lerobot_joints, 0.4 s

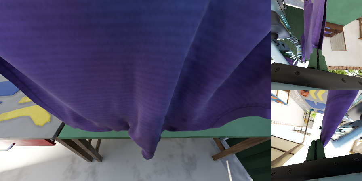R joints 133 60 -45 91 145 -78 -42, 344 -243 1512, 16 96 -22, -88 4 -47, 3. L joints 118 66 -32 96 139 -96 -22, 344 303 1413, 19 -85 -49, 98 15 11, 3. Torso joints 455. Base. Head 0 41. Camera 169 0 1378, 75 0 -66, 0 -100 0
{"right_j1.pos": 132.8, "right_j2.pos": 60.4, "right_j3.pos": -44.6, "right_j4.pos": 91.4, "right_j5.pos": 144.9, "right_j6.pos": -78.3, "right_j7.pos": -41.9, "right_grip.pos": 3, "left_j1.pos": 117.9, "left_j2.pos": 66.2, "left_j3.pos": -31.8, "left_j4.pos": 96.5, "left_j5.pos": 138.6, "left_j6.pos": -96.0, "left_j7.pos": -21.8, "left_grip.pos": 3, "t1.pos": 454.7, "forward.pos": 0.0, "left.pos": 0.0, "turn_left.pos": 0.0, "pan.pos": 0.0, "tilt.pos": 41.3}

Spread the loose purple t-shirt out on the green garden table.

{"right_j1.pos": 127.8, "right_j2.pos": 65.6, "right_j3.pos": -43.7, "right_j4.pos": 102.1, "right_j5.pos": 149.8, "right_j6.pos": -77.9, "right_j7.pos": -34.9, "right_grip.pos": 2, "left_j1.pos": 111.2, "left_j2.pos": 72.7, "left_j3.pos": -30.0, "left_j4.pos": 102.9, "left_j5.pos": 144.6, "left_j6.pos": -99.4, "left_j7.pos": -24.4, "left_grip.pos": 4, "t1.pos": 454.1, "forward.pos": 0.1, "left.pos": 0.0, "turn_left.pos": 0.0, "pan.pos": 0.0, "tilt.pos": 41.2}
